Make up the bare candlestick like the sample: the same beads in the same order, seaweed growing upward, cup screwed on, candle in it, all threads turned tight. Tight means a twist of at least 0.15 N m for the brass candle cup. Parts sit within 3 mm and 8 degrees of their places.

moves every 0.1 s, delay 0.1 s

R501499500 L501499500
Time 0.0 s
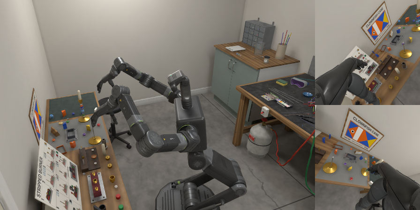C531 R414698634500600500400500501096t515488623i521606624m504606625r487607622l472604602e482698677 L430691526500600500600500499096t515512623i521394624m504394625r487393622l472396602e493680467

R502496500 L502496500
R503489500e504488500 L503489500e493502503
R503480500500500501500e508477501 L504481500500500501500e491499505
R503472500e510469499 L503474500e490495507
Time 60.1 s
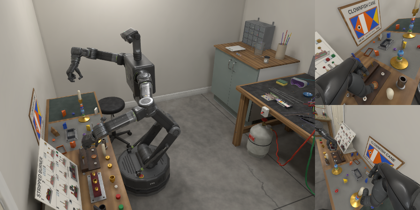C531 R356689657528594480442500418022t516521606i517572608m506543574r490540566l478539560e361672761 L402744539501594533600501494014t515475624i515434625m506457574r490460565l479461559e489687562

L508506475500480501500t500499500i500502500
L505508476499480501500i500499500
L502510476499480501500t500499500
L499512476499480500500
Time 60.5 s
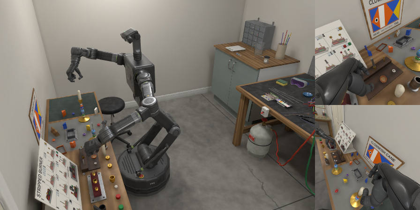C531 R356689657528594480442500418022t516521606i517572608m506543574r490540566l478539560e361672761 L404747528491594532598502521014t515474624i515433625m506457574r490460566l479461560e492688562

L495514475499479500500
L491516475499479500500
L487518475499480500500
L485519475499481501500
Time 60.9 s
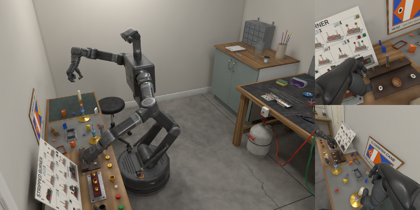C531 R356689657528594480442500418022t516521606i517572608m506543574r490540566l478539560e361672761 L401753518483594528588502547014t515474625i516432625m506457574r490460566l479461560e489690562

L485518478499484501500e477506499
L488514483499488500500
L492507491499493500500
hold
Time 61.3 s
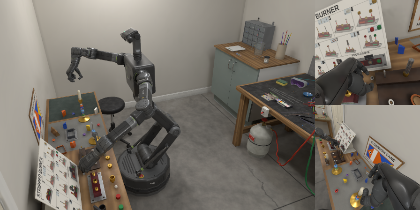C531 R356689657528594480442500418022t516521606i517572608m506543574r490540566l478539560e361672761 L396760510477594524578503562014t515474625i516432625m506457574r490460566l479461560e482691562

L501499501499499500500
hold
hold
hold
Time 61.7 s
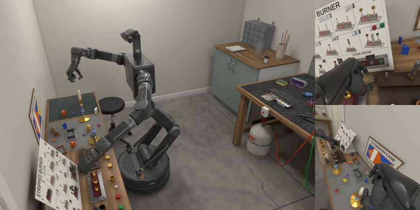C531 R356689657528594480442500418022t516521606i517572608m506543574r490540566l478539560e361672761 L395761509477595523576503564014t515474625i516432625m506457574r490460566l479461560e481692562

hold
hold
L500497502
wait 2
L500498501
hold
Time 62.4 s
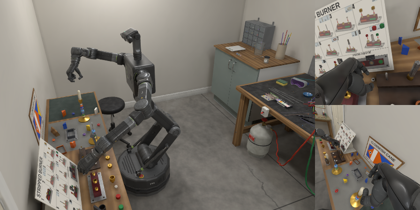C531 R356689657528594480442500418022t516521606i517572608m506543574r490540566l478539560e361672761 L395761509477595523576503564014t515474625i516432625m506457574r490460566l479461560e481692562

hold
L497505502500504500500t500498500i500501500
L493512502500508500500t500493499i500506499m500500499r500500498l500500498
L492517503500508500500t500498500i500501500m500500501r499500500l500500499
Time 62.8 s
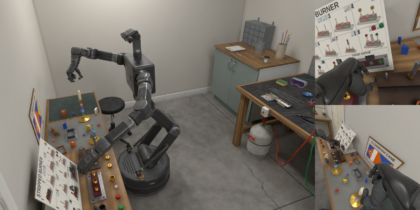C531 R356689657528594480442500418022t516521606i517572608m506543574r490540566l478539560e361672761 L394763509478595524579503561011t515471624i516434625m506457574r490460566l479461559e478694562

L494516502500506500500t500495499i500504499m500500499r500500499
L498513501t500502500i499499500m500500501r500500501l500500501
L500510501
L501505501
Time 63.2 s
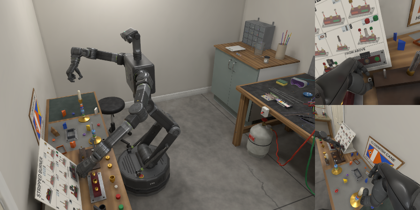C531 R355689657528594480442500418022t516521606i517572608m506543574r490540566l478539560e361672761 L392768509480595525583503556008t515469624i515435625m506457574r490460566l478461559e473698563

hold
Lt499503501
hold
Lt499504501
Lt499497501i500503501
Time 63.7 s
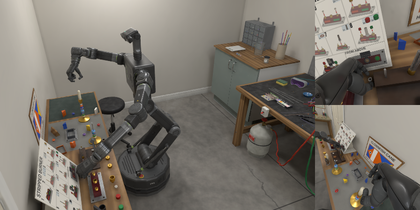C531 R356689657528594480442500418022t516521606i517572608m506543574r490540566l478539560e361672761 L392769509479594525582503557010t515470624i515434625m506457574r490460566l478461560e472699563

hold
Lt500496500i501505500
Lt500494500i501507500
Lt500494500i501507500
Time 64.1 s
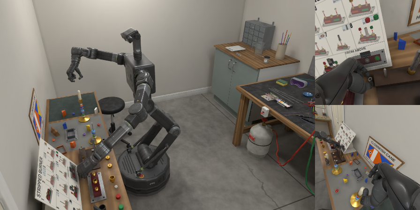C531 R356689657528594480442500418022t516521606i517572608m506543574r490540566l478539560e361672761 L393768509479594525582503556006t516468625i516438626m506457574r490460566l478461560e472699563

Lt499493500i500506500
Lt499495499i500503499
Lt500492497i501507498m500500499r500500499l501500499
Lt500489496i502509497m500500497r500500497l501500497
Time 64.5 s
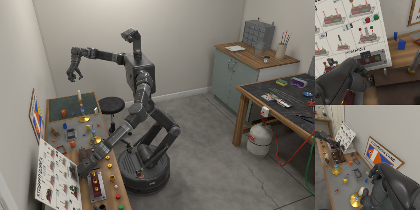C531 R356689657528594480442500418022t516521606i517572608m506543574r490540566l478539560e361672761 L393768509479594525582503557003t516467626i516443626m506457574r490460566l478461560e472699563

hold
L500500503t499489497m500500497r500500497l501500497
L500496503m500500497r500500497l501500498
L500490502t500489497m500500497l500500498
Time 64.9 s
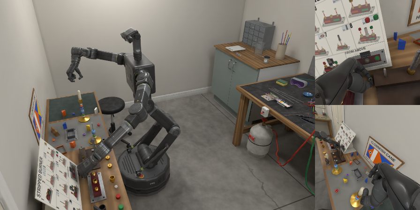C531 R356689657528594480442500418022t516521606i517572608m506543574r490540566l478539560e361672761 L392768509479594525583503556001t515466625i517444626m506457571r490460562l479461556e472698563

L501484500i501508497m500500497r500500497l500500498
L502480499m500500497l500499498
L503476498m500500497r500499498
L503480499t500502501i499498501m500500507r500500507l500501506
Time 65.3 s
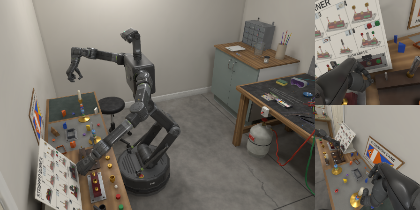C531 R356689657528594480442500418022t516521606i517572608m506543574r490540566l478539560e361672761 L393763509479595525583503556000t515460623i517448624m506457567r490460559l479460554e474696562

L502488500t500499501i499501501l500501506
Lt500498501
Lt500496500
Lt501495498i501505498m500499500r500499499
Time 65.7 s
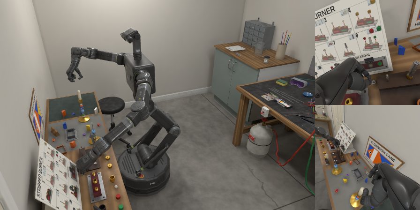C531 R356689657528594480442500418022t516521606i517572608m506543574r490540566l478539560e361672761 L393759508479595525583503556000t515460625i516447626m506457574r490460566l479461559e476694562

Lt501495498i501506498m500500497r500500497l500500498
hold
Lm500500497r500500497l501500497
L500498502499501500500m500500497
L499500503494504497500t500499500i500501500m500500499l501500500
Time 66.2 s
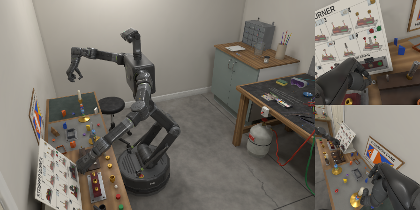C531 R356689657528594480442500418022t516521606i517572608m506543574r490540566l478539560e361672761 L393759508479595525583503556000t515459624i517448626m506457571r490460563l479461557e476694562

L498501505488507493500t500507500i499492500m500500502r500500502l500500502
L497502506485509491500t500512500i499487500m500500505r499499503l500500503
L497502506484510491500r500500502l500500502
L497503506484510491500i499492500r500500502l500500502
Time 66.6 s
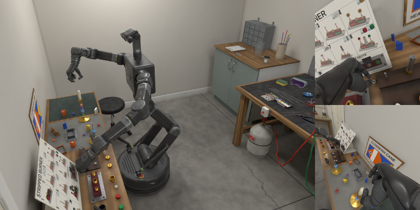C531 R356689657528594480442500418022t516521606i517572608m506543574r490540566l478539560e361672761 L393760509488598514587503549001t515465624i516442626m506456572r490460564l479461558e476693562

L497505506485509492500l500500501
L498510505489507494500
L499515504493504496500
L500517503496502498500
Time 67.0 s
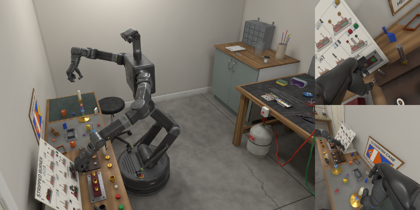C531 R356689657528594480442500418022t516521606i517572608m506543574r490540566l478539560e361672761 L392763510499600496593502538011t515471624i515435626m506456575r490460566l479461560e476691562

L501514502
L501508501
L501502501500500500500
hold
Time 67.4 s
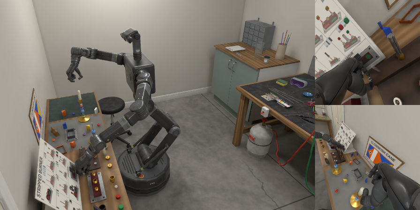C531 R356689657528594480442500418022t516521606i517572608m506543574r490540566l478539560e361672761 L392769510501600493593502536011t515472624i515435626m506456575r490460566l479461560e475693562

hold
Lt500497500i500503500
Lt500495500i500505500
Li500506500
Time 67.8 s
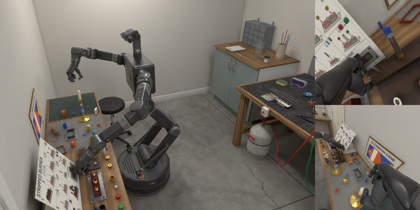C531 R356689657528594480442500418022t516521606i517572608m506543574r490540566l478539560e361672761 L392769510501600493593502536010t515471624i515436626m506456575r490460566l479461560e474693562

Lt500494500i501506500
L500501501t500494500i501506500
Lt500494500i501506500
Lt500496499i500503499
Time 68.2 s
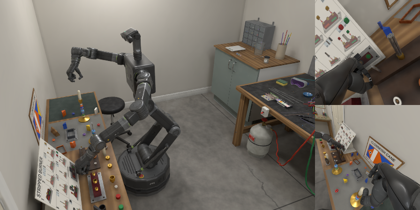C531 R356689657528594480442500418022t516521606i517572608m506543574r490540566l478539560e361672761 L392768510501600493593502536004t515469626i516443626m506456575r490460566l479461560e474693562

Lt501493498i501505498m500500498r500500499l500500499
L501502502m500500497r500500497l500500497
L506501503499500500500t501491498i501505499m500500497
L511501505497499499500m500500497r500500497l501500497
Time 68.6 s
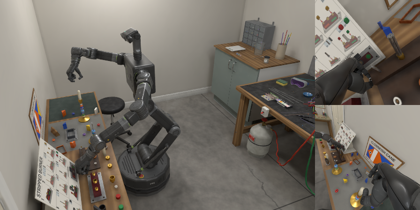C531 R356689657528594480442500418022t516521606i517572608m506543574r490540566l478539560e361672761 L392768510501600493593502536003t515468625i516444626m506456572r490460564l478461558e474693562

L516501506496499499500
L520501507497499498500t501495499i501508498m500500497r500499498l500499498
L521501508498500498500
L521501508
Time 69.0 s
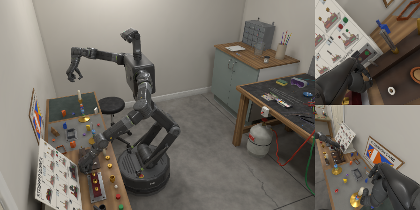C531 R356689657528594480442500418022t516521606i517572608m506543574r490540566l478539560e361672761 L398768512502599488593502537002t515466625i516442627m506456569r490459561l479460555e480691562

L520501508499502499500
L520501508499502499500
L520501508499503499500
L520501508500504499500
